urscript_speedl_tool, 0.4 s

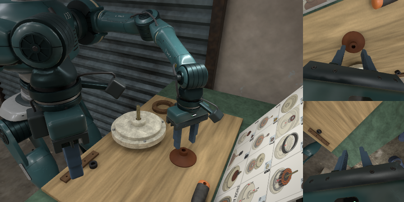R -134 278 278, 0 100 0, 50 0 -87, 34. L 100 421 506, -1 100 1, -87 -1 -50, 45. Base. Camera 1318, 0 49 87, 100 0 0

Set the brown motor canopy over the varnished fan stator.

speedl(in_tool([-0.001, -0.001, 0.000, 0.00, 0.00, 0.00]), a=5) # right
rq_move(176) # right
speedl(in_tool([0.001, 0.000, 0.038, 0.00, 0.00, 0.00]), a=5) # left
rq_move(151) # left
set_base([0.000, 0.000, 0.000])
